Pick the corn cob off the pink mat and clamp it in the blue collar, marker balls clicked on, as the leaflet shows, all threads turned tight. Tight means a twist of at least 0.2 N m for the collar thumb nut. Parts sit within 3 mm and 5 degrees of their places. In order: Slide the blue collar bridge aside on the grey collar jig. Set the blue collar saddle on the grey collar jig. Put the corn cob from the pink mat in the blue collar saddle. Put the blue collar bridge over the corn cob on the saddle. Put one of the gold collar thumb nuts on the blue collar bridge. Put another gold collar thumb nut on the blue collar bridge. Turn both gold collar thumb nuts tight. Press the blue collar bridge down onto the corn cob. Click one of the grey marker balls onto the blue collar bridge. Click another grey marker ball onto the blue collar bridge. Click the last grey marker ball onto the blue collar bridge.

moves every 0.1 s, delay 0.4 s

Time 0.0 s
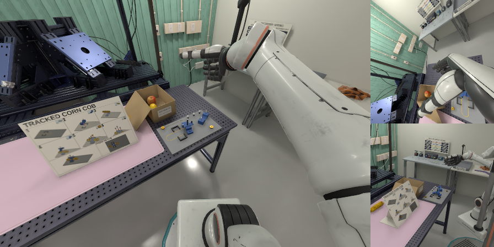C545 R513547388424525561565541564136t521485675i530648677m506649678r482650673l460647646e537541224

hold
Ri499500500m500497500
Ri497500500m500473498r500485502l500497502
Ri494500500m501438479r501441491l502469509
Ri493500499m502423446r502416458l509424494
Rm503444439r503429424l511413454
Rm502476456r501467433l506445432
Rm501495483r501494465l502484452
Rm500498491r501500492l499503479
Ri499501500m500500494r501500498l501501494
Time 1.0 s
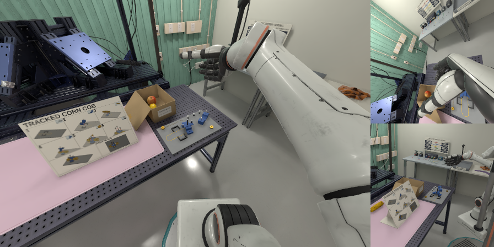C545 R513547388424525560565541564110t521484675i524647677m507586655r483589661l464610655e537541224

Rt500506501i499496500m500500495l501501495
R499500502t500511501i500490500
R497502503498499499500t500513501i500488500
R496505504497499498500t500513500i500495500
R496510504496500497500t500505500i500496500
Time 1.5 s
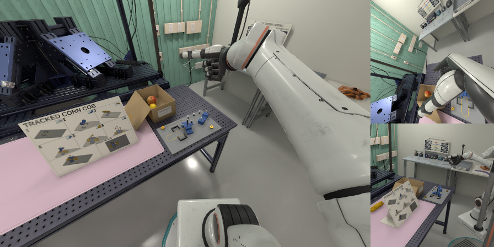C545 R513547388425525561565541564097t521484675i522643678m508561607r486557595l469555587e537541224

R495514505495500495500t500505500
R494519505493500494500t500505501i500493501m500500499r500501498l500500499
R494524505491500493500t500503500i500499500m501500500r500501500l501500500
R495530505490500492500t500505500i500495500m500500499r500500499l500500499
R495534506490500491500t500498499i500503499m500500501r500500501l501500500
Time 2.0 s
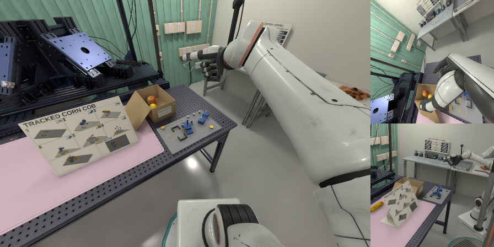C545 R511549389425530559566542563074t522501677i521632678m509562606r486557594l470555585e538540227

R494538505489501490500t500498500i500502500
R495540504489502489500i500503500
R496541503489502488500
R496541503489502487500
R496541503490502486500
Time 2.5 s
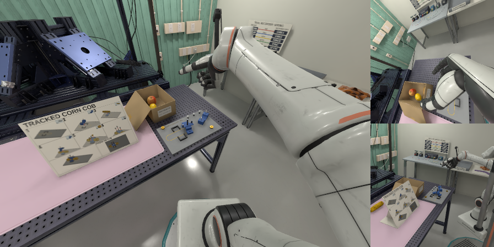C545 R509565392431550552572542555066t522506677i521626678m509562605r486557593l470555584e540537235

R495542503491502486500
R495542503492502485500
R495542503493502484500
R495541502494502485500
R495541502495501486500
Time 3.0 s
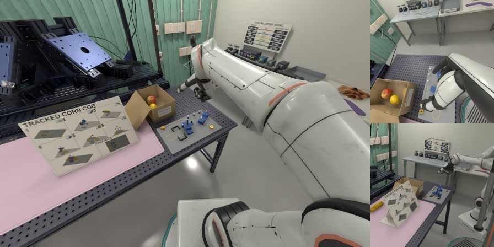C545 R507589393447574542583534544071t522503677i521629678m509562606r486557594l470556584e541534247

R495539502497501488500
R496538501497501489500
R497534501498500491500
R498532501499500493500
R499527500499500496500
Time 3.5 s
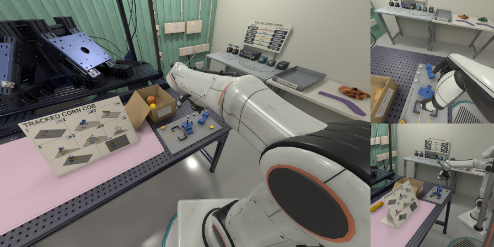C545 R506613394472590533591514538071t522503677i521629678m509562606r486557594l470556584e536534263

R499522500499500498500
R500517500
R500513500
R501508499
R501505499
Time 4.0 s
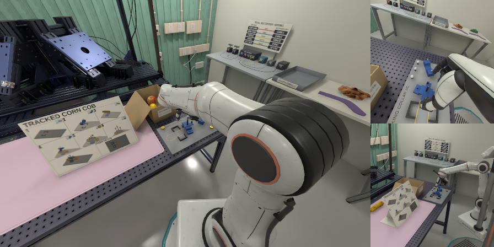C545 R505631395487594530593501537071t522503677i521629678m509562606r486557594l470556584e530535274

hold
hold
hold
hold
hold
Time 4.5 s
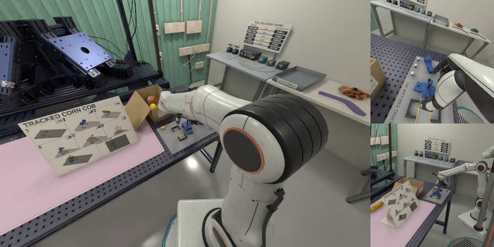C545 R504638395488595530593500537071t522503677i521629678m509562606r486557594l470556584e528536277

R501499499
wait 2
R502501499t500503500i500498500
R502504499t500505500i500496500
R503508499501500499500t500501500i500501500m500500499
R504511499t500506500i500494500m500500498r500500499l500500499
R503512499t500501500i500498500m500500499r499500500l500500501
R502513499t500506500i500495500r500500499l500500499
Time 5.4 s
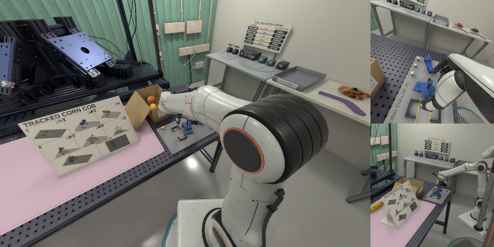C545 R505639395488595530593500537069t522505677i521628678m509562606r486557594l470556584e528536277

R501514499t500499500i500501500m500500501r500500501l500500501
R501513499
R501509499
R501506499
hold
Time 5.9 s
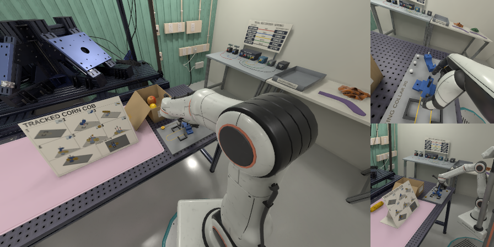C545 R506646395488595530593499537061t522510677i521623678m509562605r486557593l470556584e527536279

hold
hold
Rt500505500i500496500
Rt500511500i500490500
Rt500511499i500489499
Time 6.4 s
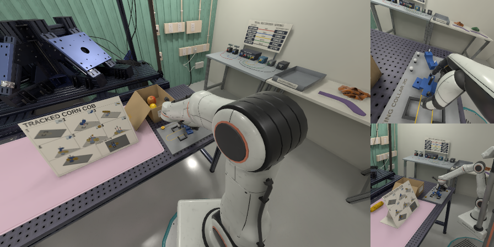C545 R506650395488595530593499537063t522508677i521624678m509562605r486557594l470555585e526537281

Rt500502500i500498500r500500499l501500499
Rt500508500i501492500m500500497r500501497l501500497
Rt501518499i502483499m500499495r500500496l501500496
Rt501524498i502477498r500500496
Rm500500495r500500496l501501496
Rt501527496i501474496m500500495r500500496
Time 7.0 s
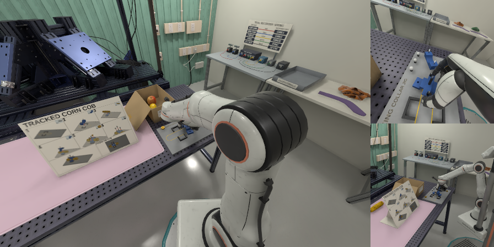C545 R506650395488595530593499537054t522515677i521618678m509562605r486557594l470555585e526537281

Rr500500496l501501497
Rm500500496r500501496l500501497
Ri503474497m500500496r500501496l500501497
hold
Rt502525497i503475497m500501496r499501496l500501497
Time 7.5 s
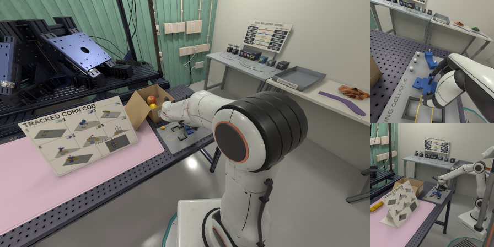C545 R506650395488595530593499537050t521517677i521616678m509561597r486557587l470557579e526537281

R501498499
R504496498
R508494496m500502498r500502498l500501498
R513493494
R518492491500499500500
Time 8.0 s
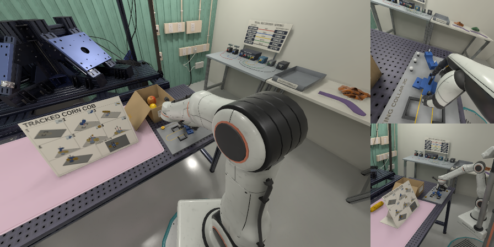C545 R506650395488595530593499537050t521517677i522616678m509562591r486558582l469558574e526537281

R523493489
R526495488500499500500
R524497488500499500500
R521499489500499500500
R516500492
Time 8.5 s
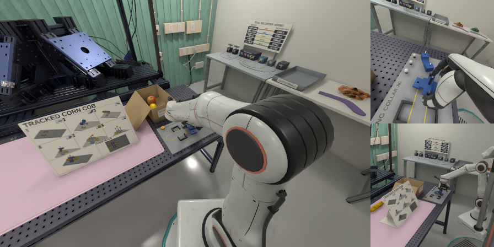C545 R512647392488595530592499538051t521517677i522616678m509564589r486560579l469559572e529536277

R510501495
R505501498500500499500
R502501499
R501501499
hold
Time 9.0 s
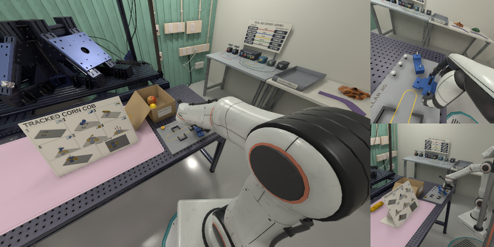C545 R523647387487595530592500540051t521517677i522616678m509564589r486560579l469559572e534534268

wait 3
R500500500
R500502500
R501504499
R501505499
R501505499
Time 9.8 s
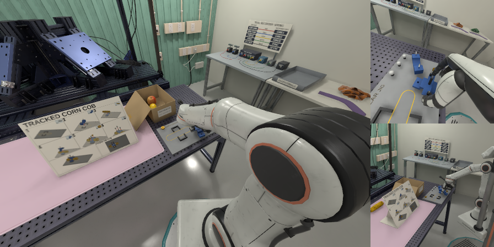C545 R524647386488595530592499540051t521517677i522616678m509564589r486560579l469559572e535534268

R501503500
R501501500
hold
R500501499
hold
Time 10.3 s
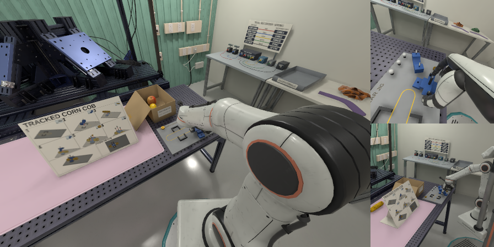C545 R524650386488595530592499540051t521517677i522616678m509564589r486560579l469559572e534534269

R501499500
hold
hold
R500499499
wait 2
Rt502521498i501479498r500501500
Rt501509500i500491500
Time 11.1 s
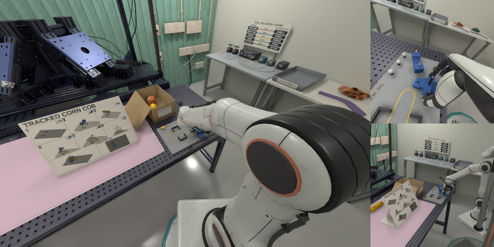C545 R524650386488595530592499540051t522517677i522616678m509564589r486560579l469559572e534534269

Rt500499500i500501500r500499500
Rr500499500
Rt500499500i501502500
Rt500498500
Rt500495500i500504500m500500501r500500501l500500501
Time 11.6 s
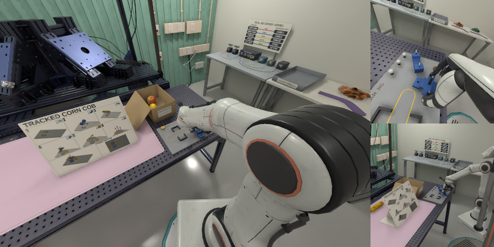C545 R524650386488595530592499540054t522516677i521618678m509564589r486560580l469559572e534534269

Rt500490500i500509500m500499507r500499503l500499502
Rt500492500i500507500m500499508r500498508l501497507
Rt500496500i500504500m500500508r500498506l502496507
Rm500500508l501498507
Rm500499507r500500503l501499505
R500497499m500498506r500500503l500501504
R500493499500499500500m500499503l500500503
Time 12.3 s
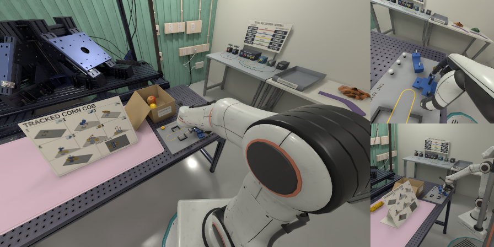C545 R524650386488595530592499540067t522506677i522627678m509563596r486558585l469557576e534534269

R501489500t500498500i500502500r499500503
R501484500499498499500t500492500i500508500r499500503
R501480500498496498500t500487500i500513500r500500503l501500501
R501477502498494497500r500500502
R502474505498492497500
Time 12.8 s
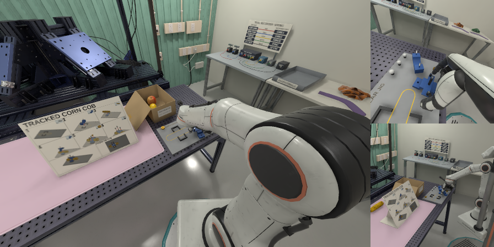C545 R524648386488595530591499541067t522506677i522627678m509562605r486557590l469556584e534534268

R503477510496490496500
R505480515496489495500
R507486520496488495500
R508490524496488495500
R510494528495488495500
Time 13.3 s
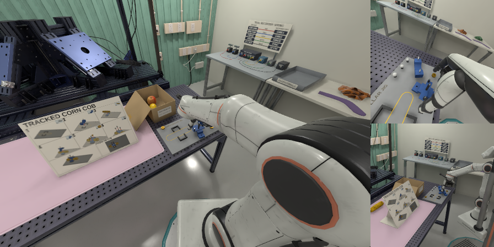C545 R524636388489596525586497551087t522493677i522640678m509562605r486557593l470556585e536534263

R511498531496488496500
R511501531496488496500
R511503530496488496500
R510505528497489497500
R509508524497491498500
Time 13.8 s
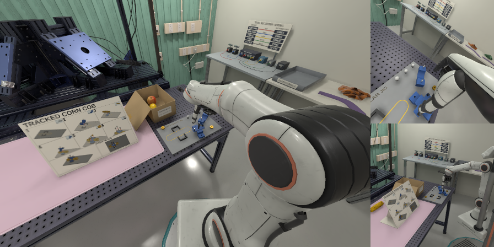C545 R529631400494599512572495569087t522493677i522640678m509562605r486557593l470556585e535534270

R507510519498492498500
R505511514499494498500
R504510510500496499500
R503508506500497500500
R502506503500498500500
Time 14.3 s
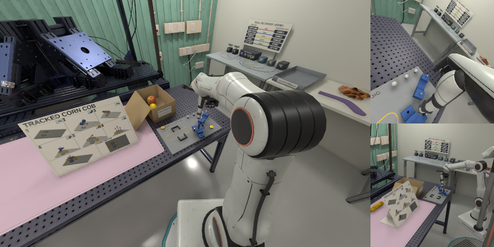C545 R534634415498600502556499583087t522493677i522640678m509562605r486557593l470556585e534537285

R501503501
R500501499
hold
hold
hold
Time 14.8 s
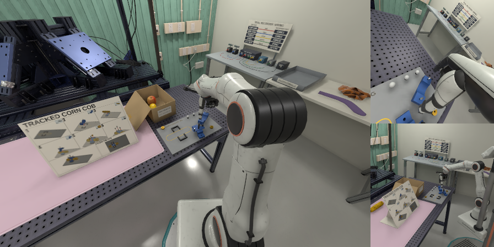C545 R536639419500600500550500587087t522493677i522640678m509562605r486557593l470556585e534539291

Ri501501500m500500504
Rt500497500i504504500m499504526
Rt500494499i508506499m498523554
Rt500493499i509506499m499567565
Rt500495498i508504499m501581544
Rt500497499
Rm502528501
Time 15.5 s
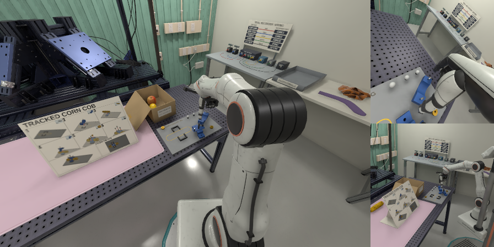C545 R536640419500600500550500587088t522492677i523642678m509561613r486557593l470556585e534540291

hold
Rt500504501i500499500m500498500
R500501499t500510501i500496500m500492499
R500504499i500497500m500490500
R500508499i500501499m500495500
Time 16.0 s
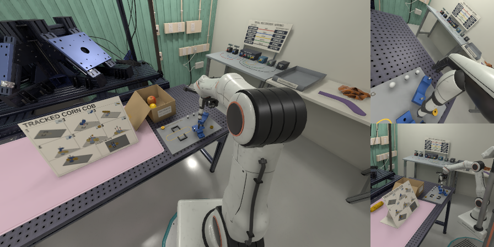C545 R536640419500600500550500587136t522485675i534646678m509646678r486557593l470556585e534540291

R500512499i501505498m500498500
R500514498m500499500
R500514499t500501501i501510497
R500514499t500506501i500508498m500498500r500500499l500500499
R500515499t499500500i500506497m500499500r500500501l500500499
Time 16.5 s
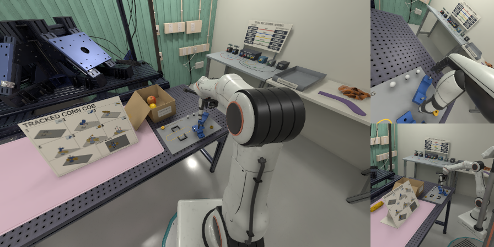C545 R535642419500600500550500587122t522494676i533636681m509639678r486557593l470556585e534540292

R500512499t500499500i500502498m500501500l501500500
R501508499i500499499m500501500r500500501l501500500
Rt500499500i500499500
R501500499i500497500
hold
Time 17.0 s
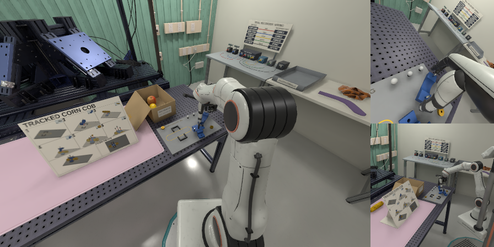C545 R535650419500600500550500587120t522498677i533642679m509637678r486557593l470556584e534541295

Rt500503500i500497500m500496500
Rt500509500i500493500m500490500
Rt500511500i500488500m500488500
Rt500510500i500488500m500495500
Rt500501500i500502500m500499500
Rt500511501i500500501m500496500r500500497l500500498
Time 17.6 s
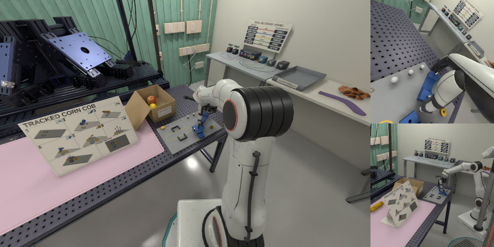C545 R535653419500600500550500587121t521496677i533638678m509637678r486557594l470556585e534542296

Rt501519501i500496501m500492499r500500496l500500496
Rt500521501i500491501m500490499r500500496l501500496
Rt500520500i500490500m500487499r500500496l501501496
Rr500500496l501501496
Rt500520500r500501496
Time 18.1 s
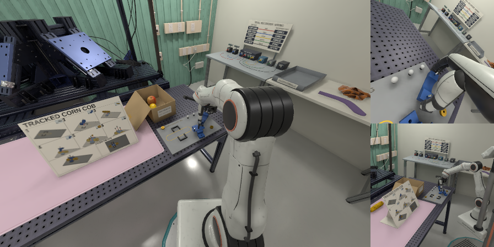C545 R535653419500600500550500587109t522501677i533632678m509631678r486557593l470556584e534542296

Ri499491501r500501496l500501497
Rt501521501r500501496l500501497
R500498499
R500497499r499501496l500501497
R499494499500499500500
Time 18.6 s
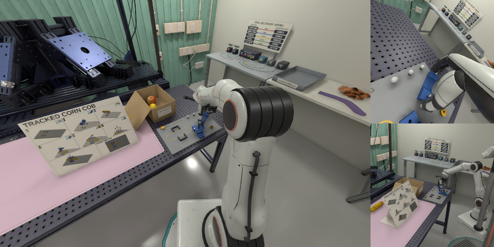C545 R535653419500600500550500587106t521503677i534631678m509630678r486557586l470557578e534542296

R498490497500498500500
R496485495500496500500r500502499l500501499
R493480493500493501500
R490477491499491501500
R487474488499488502500r499502499
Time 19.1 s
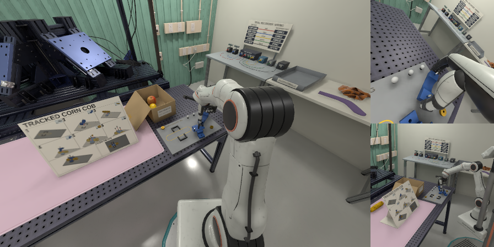C545 R535652419500600500549500587106t522503677i534631678m509630678r486558581l469558573e534541295

R484473486498486502500
R483474485498485502500
R480477484498485503500
R479481482499485503500
R478485481499485503500
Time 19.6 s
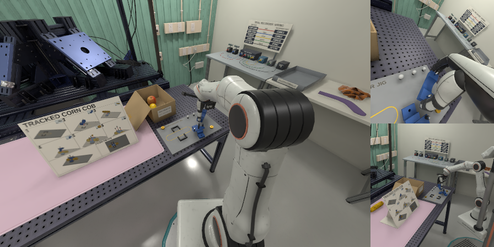C545 R530641415499600499536501593106t522503677i533631678m509630678r486560580l469559572e535538287

R476490480498485503500
R475495479498484504500
R474499478499484504500
R475503478499485504500
R475508480498485504500
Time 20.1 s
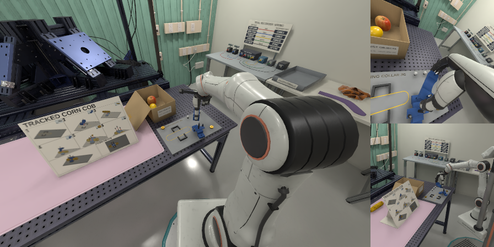C545 R519631406496600496508504600106t522503677i533631678m509630678r485561579l469560572e536535277

R476513481498484504500
R478518482499484504500
R480522483499485504500
R484523485499487504500
R487522488499489504500
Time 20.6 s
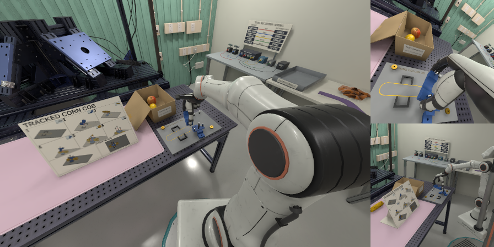C545 R504631395493599493478506597106t522503677i533631678m509630678r485561579l469560572e536534271

R490519491499491503500
R493514493500494503500
R497509495500497502500
R499505497
hold
